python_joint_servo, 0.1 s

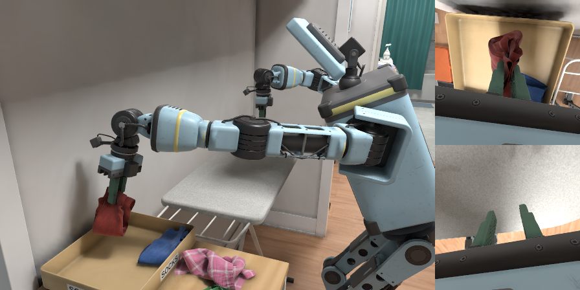R joints 134 62 -97 109 -79 96 -134, 461 -330 1032, -1 0 -100, 2 -100 0, 39. L joints 124 35 -95 26 85 -84 -23, 682 537 1028, 19 17 -97, -20 -96 -21, 12. Torso joints 418. Base. Camera 155 1249 1466, 30 -90 -33, -95 -32 -1
right.servo_j([2.339, 1.089, -1.700, 1.908, -1.371, 1.674, -2.339])
right.gripper.move(0.039)
left.servo_j([2.173, 0.616, -1.663, 0.446, 1.492, -1.463, -0.394])
left.gripper.move(0.012)
torso.move(0.418)
base.move(0.000, 0.000, 0.000)

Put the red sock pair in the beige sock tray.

left.servo_j([2.146, 0.579, -1.657, 0.352, 1.489, -1.436, -0.449])
left.gripper.move(0.006)
